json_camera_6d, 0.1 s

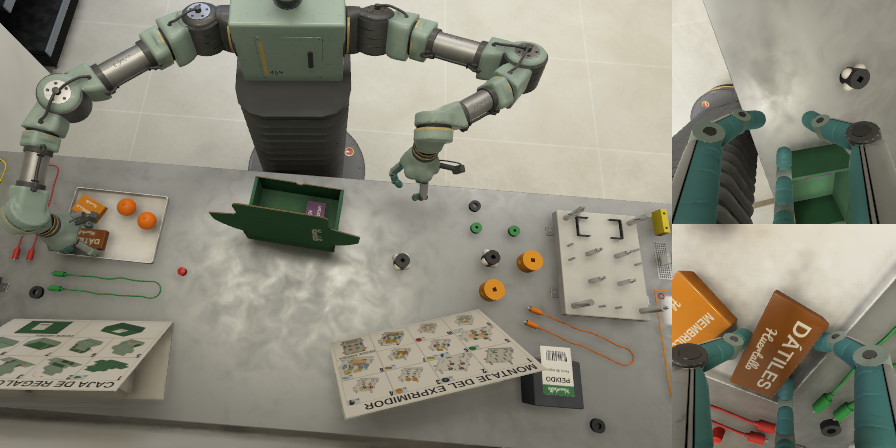R -701 50 1150, -2 30 95, -10 95 -30, 66, tips 0 -45 147, 33 21 146, -33 21 146. L 196 -98 1073, -3 43 90, 27 87 -40, 44, tips 0 30 147, 26 -15 147, -26 -15 147. Base. Camera 1149, 2 -30 -95
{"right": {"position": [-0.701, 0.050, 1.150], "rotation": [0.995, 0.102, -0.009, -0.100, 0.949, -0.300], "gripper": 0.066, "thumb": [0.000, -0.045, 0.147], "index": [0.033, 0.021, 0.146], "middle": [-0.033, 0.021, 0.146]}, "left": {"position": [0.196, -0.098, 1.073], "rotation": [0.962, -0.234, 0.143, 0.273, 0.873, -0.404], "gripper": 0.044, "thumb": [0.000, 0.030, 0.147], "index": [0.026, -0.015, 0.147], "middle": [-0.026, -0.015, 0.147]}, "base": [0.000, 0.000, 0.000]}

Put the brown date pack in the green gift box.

{"right": {"position": [-0.701, 0.039, 1.111], "rotation": [0.995, 0.101, -0.009, -0.099, 0.948, -0.302], "gripper": 0.051, "thumb": [0.000, -0.034, 0.145], "index": [0.029, 0.012, 0.145], "middle": [-0.029, 0.012, 0.145]}, "left": {"position": [0.196, -0.098, 1.073], "rotation": [0.961, -0.233, 0.145, 0.273, 0.873, -0.404], "gripper": 0.044, "thumb": [0.000, 0.030, 0.147], "index": [0.027, -0.015, 0.147], "middle": [-0.026, -0.015, 0.147]}, "base": [0.000, 0.000, 0.000]}
